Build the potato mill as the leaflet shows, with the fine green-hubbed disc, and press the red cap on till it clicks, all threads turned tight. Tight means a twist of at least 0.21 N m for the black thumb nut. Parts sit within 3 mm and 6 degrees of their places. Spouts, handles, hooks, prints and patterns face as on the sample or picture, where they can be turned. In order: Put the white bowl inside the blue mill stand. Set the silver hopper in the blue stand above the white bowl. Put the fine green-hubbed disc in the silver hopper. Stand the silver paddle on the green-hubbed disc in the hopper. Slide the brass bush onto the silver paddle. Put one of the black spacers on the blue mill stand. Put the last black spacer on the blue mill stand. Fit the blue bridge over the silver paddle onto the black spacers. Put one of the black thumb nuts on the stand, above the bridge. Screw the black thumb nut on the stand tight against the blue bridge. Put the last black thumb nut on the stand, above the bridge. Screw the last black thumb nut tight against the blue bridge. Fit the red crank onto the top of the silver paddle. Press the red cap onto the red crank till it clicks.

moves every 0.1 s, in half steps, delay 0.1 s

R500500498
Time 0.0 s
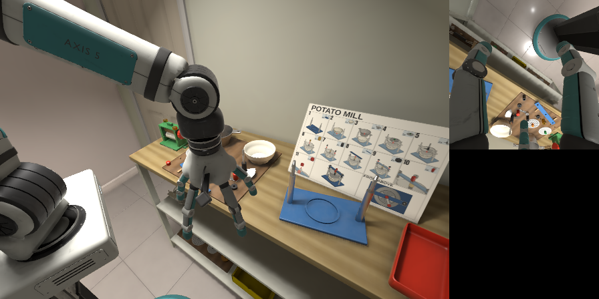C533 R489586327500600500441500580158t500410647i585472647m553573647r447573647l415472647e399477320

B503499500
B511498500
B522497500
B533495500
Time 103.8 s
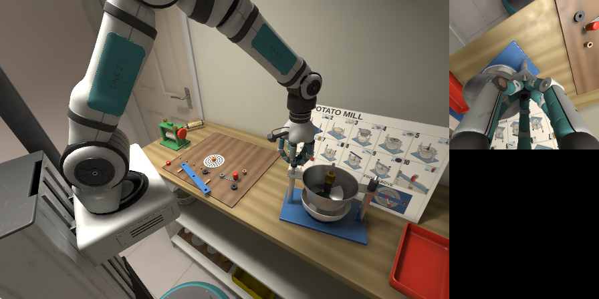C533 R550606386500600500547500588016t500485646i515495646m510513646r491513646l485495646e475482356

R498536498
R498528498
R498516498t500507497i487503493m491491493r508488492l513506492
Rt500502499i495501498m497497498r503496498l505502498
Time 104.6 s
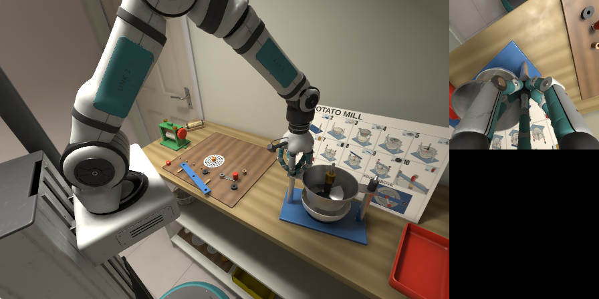C533 R551615386500600500547500588019t500483646i517495647m511515647r490515646l483495647e479485357

Rt500497500i503499500m502502500r498502500l497499500
Rt500493500i507497500m504505500r496505500l493498500
Ri506498500m503504500r496505500
Rr497503500l496499500
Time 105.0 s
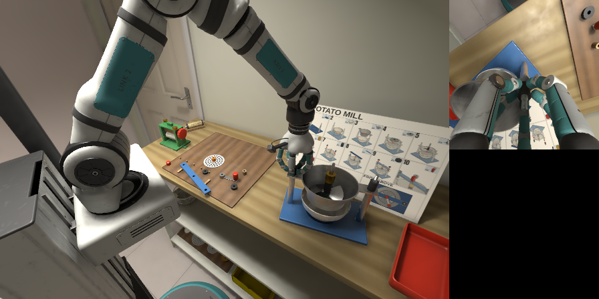C533 R551615386500600500547500588027t500479646i520493647m513517646r488517646l480493647e479486358

hold
hold
R498486498
R498472498
R498450498
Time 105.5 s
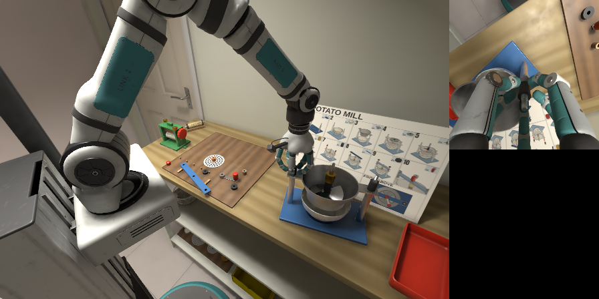C533 R551614386500600500547500588032t500476646i523492647m515519647r486519646l477493647e478485357

R496432500
R481426506500502500500
R464432512500504500500
R456450517500506500500
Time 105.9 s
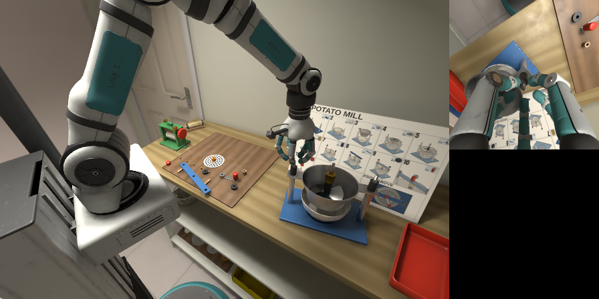C533 R549601387500600500548500588032t500476646i523492647m515519647r486519646l477493647e471480355

R454470517500506502500
R466486512
R479494506500502500500
R490496501
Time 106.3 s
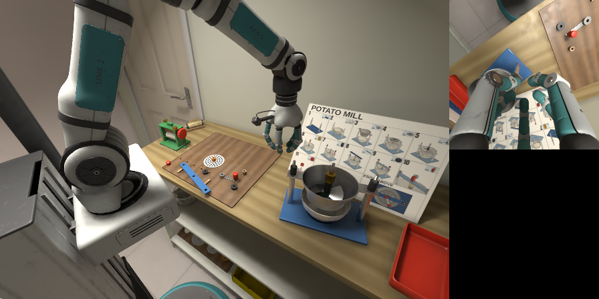C533 R540593391500600500551500586032t500476646i523492647m515519647r486519646l477493647e463476354

hold
hold
hold
Rt500499501m500501500r500501501l499500500
Rt500490504i513496504m505508503r494508504l487496504
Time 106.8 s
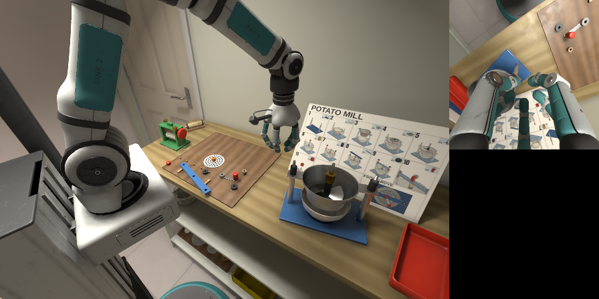C533 R539593391500600500551500586032t500476646i523492647m515519647r486519646l477493647e462475354

Rt500469507i540487506m518525506r482525507l456486505
Rt500450503i573476493m530542503r471540503l433478497
Rt500449497i573476482m533545497r468544497l430477484
Rt500464494i549484481m524533494r476533494
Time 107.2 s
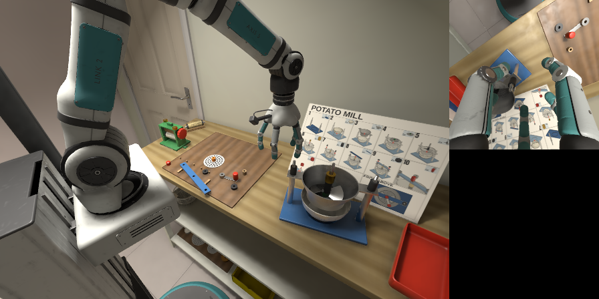C533 R539593391500600500551500586085t500448653i558481653m529540653r471540653l441481653e462475354

Rt500479495i523493486l476492486
Rt500491497i508498493r495507497l488496491
Rt500496499i505498495m501502499l491497492
Rt500500499
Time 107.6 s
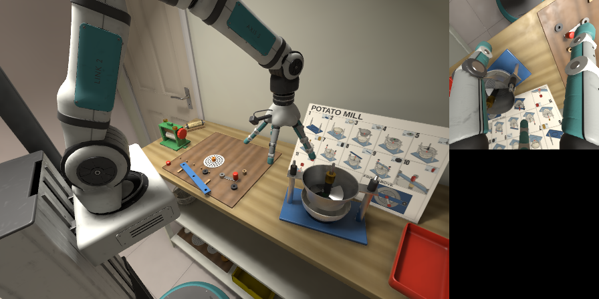C533 R539593391500600500551500586158t500410647i607465634m553573647r448572647l393465634e462475354

R496498500t500506501i506498494m499499500r501499500
R488494503502504500500t500511500m497496500r503496500l498499498
R475492507502508500500t500513500m495493500r505493500
R450502518500510500500t500510500m494492500r506492500
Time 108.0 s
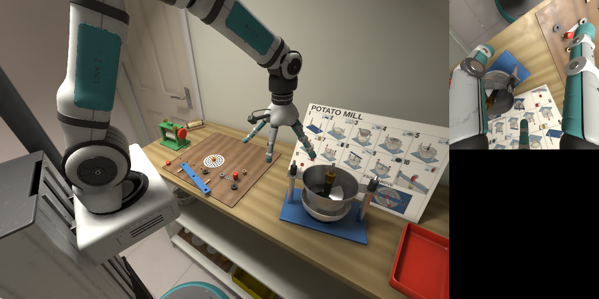C533 R537593392500600500553500585154t500417647i608465634m551570647r450570647l388464629e461475354

R426516530500510500500t500507500m494491500r506492500
R415526536500512500500t500505500m494491500r506492500
R411534536500512500500t500504499m494492499r506492499
R411538534500510502500t500504499m494492499r506492499
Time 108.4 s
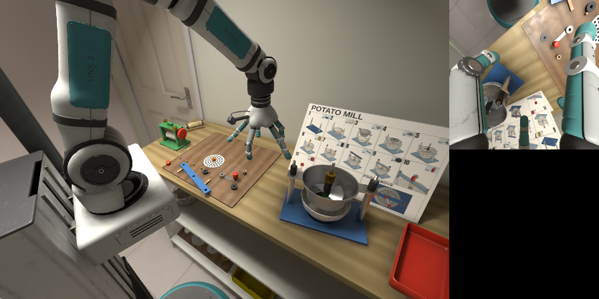C533 R521597399501600500560500580131t500427647i608465633m543559647r457560647l387463629e454473354

R411540534502510502500t500506500m494491500r506492500
R411542534502510500500t500507500m493491500r506491500
R411542534500510500500t500508500m493491500r507491500
R413544534500510502500t500508500m493490500r507490500
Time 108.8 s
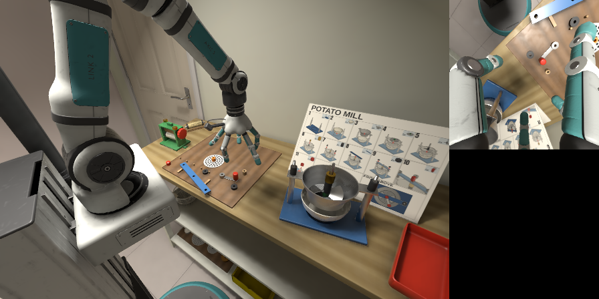C533 R502607407501600500566500575109t500434646i608465633m536549647r464550647l387463629e450472357

R416546532502510502500t500508500m493490500r507491500
R416548532502508500500t500508500m493490500r507490500
R416550532502508500500t500507500m493490500r507490500
R418552531502510502500t500508500m493490500r507490500
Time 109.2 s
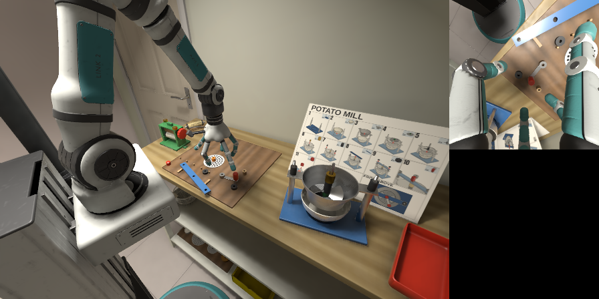C533 R483617416501600499571500570085t500444646i608465633m528538647r472539647l387463629e448473364

R420552531502510502500t500510500m493491500r507490500
R420554531502510500500t500511500m497496500r503496500
R422558529502510500500t500511500m497497500r503496500
R426562528500510502500t500511500
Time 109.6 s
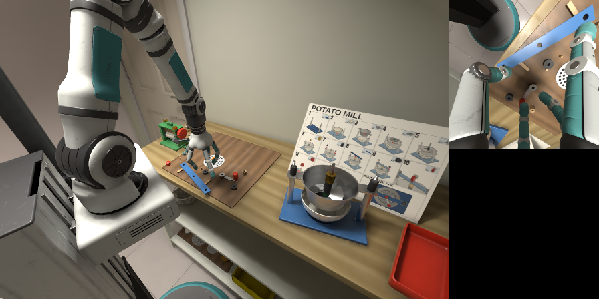C533 R465630423501600500577500564062t500456646i608465633m521529647r479530647l387463629e446477375

R432566526500510502500t500501499i504499496m498497499r502497499l500500501
R449564520502508500500t500504498i502499498m496494498r504494498l502501502
R466556512502506500500t500502500i504499496m500499500r500499500l500500501
R484540502502504502500t500502501m501501501r499501501
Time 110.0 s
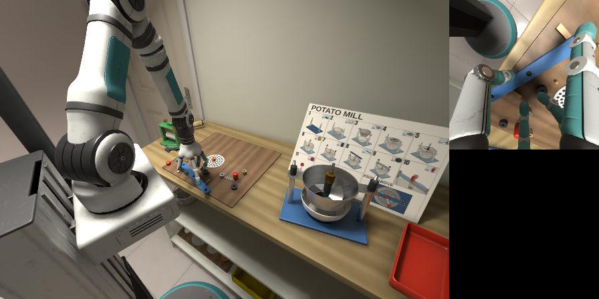C533 R452644429501600499581500558051t500462645i608465634m518525646r481526646l388464630e443486390

R496524498t500502501
R502510496t500501500m499500500r501500500
R500502498t500506498i502499498m497495498r504495498l503501503
R498498498t500502501i506498494m501501500r500501500l499500500
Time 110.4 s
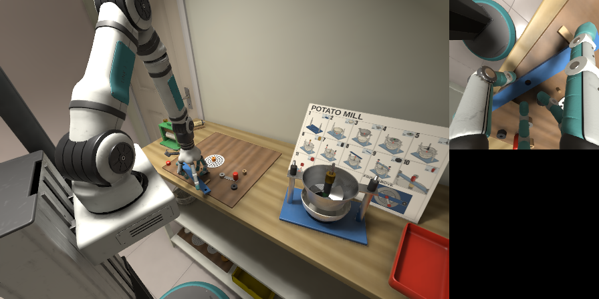C533 R451649429500600500582500557052t500465646i608465633m519527647r481527647l387463629e443490396

hold
Rt500498501m502503501
Rt500499500i504499496
Ri504499496
R502498496
